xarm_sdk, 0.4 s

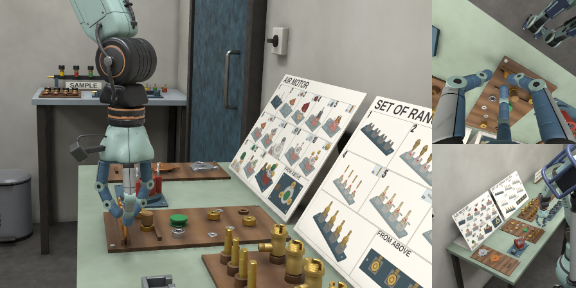R 306 -224 61, 0 0 -100, -1 100 0, 24, tips 0 -32 147, 12 7 147, -12 7 147. Base. Camera 225 -1052 364, 27 94 -22, 96 -26 4
arm.set_servo_cartesian([306.2, -223.9, 60.6, -180.0, 0.0, -179.7])
arm.set_gripper_position(144)
arm.move_thumb(0.0, -31.7, 146.9)
arm.move_index(12.3, 7.1, 146.5)
arm.move_middle(-12.3, 6.9, 147.0)
base.move(0.0, 0.0, 0.0)

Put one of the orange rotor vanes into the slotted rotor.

arm.set_servo_cartesian([307.0, -223.2, 54.6, -179.9, 0.0, -179.7])
arm.move_thumb(0.0, -33.6, 146.9)
arm.move_index(11.6, 6.8, 146.4)
arm.move_middle(-11.7, 6.4, 146.9)
base.move(-0.1, 0.1, 0.0)
